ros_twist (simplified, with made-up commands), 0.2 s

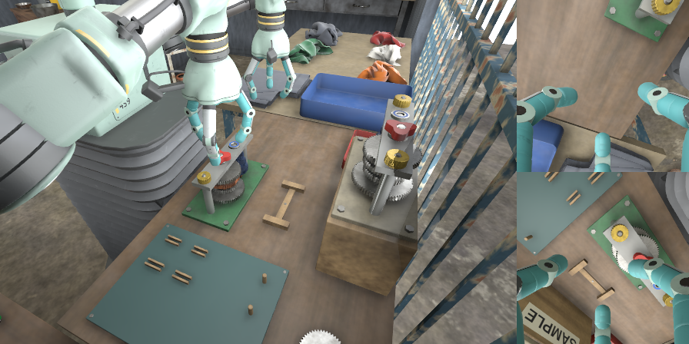R 401 -119 214, 0 0 -100, -32 95 0, 67, tips 0 -49 147, 33 19 147, -33 19 147. L 388 179 182, 0 0 -100, -62 -78 0, 67, tips 0 49 147, 33 -19 147, -33 -19 147. Base. Camera 620 -465 494, -29 69 -66, 93 37 -2

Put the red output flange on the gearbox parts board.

right_twist: {linear: {x: -0.033, y: 0.049, z: -0.040}, angular: {x: -0.01, y: -0.04, z: 0.49}}
right_gripper: {position: 0.051}
right_thumb: {thumb_x: 0.000, thumb_y: 0.042, thumb_z: 0.000}
right_index: {index_x: 0.000, index_y: -0.002, index_z: 0.001}
right_middle: {middle_x: 0.000, middle_y: -0.002, middle_z: 0.000}
left_twist: {linear: {x: -0.014, y: -0.028, z: -0.011}, angular: {x: -0.04, y: 0.01, z: -0.70}}
left_gripper: {position: 0.051}
left_thumb: {thumb_x: 0.000, thumb_y: -0.046, thumb_z: 0.000}
left_index: {index_x: 0.000, index_y: 0.003, index_z: 0.000}
left_middle: {middle_x: 0.000, middle_y: 0.002, middle_z: 0.000}
cmd_vel: {linear: {x: 0.000, y: 0.000}, angular: {z: 0.00}}
